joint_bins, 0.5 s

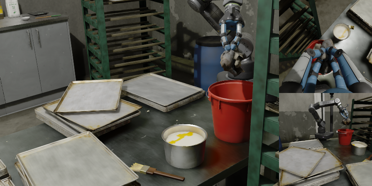R joints 14 46 123 110 122 -66 -10, 144 465 392, 9 61 -79, 62 -66 -43, 4, tips 0 -10 147, 10 -1 148, 3 10 148, -10 0 148. Camera 335 1878 777, 12 -92 -37, -99 -10 -6

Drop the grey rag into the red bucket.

118 129 99 158 119 151 140 0 128 128 128 128 128 128 128 128 128 128 128 128
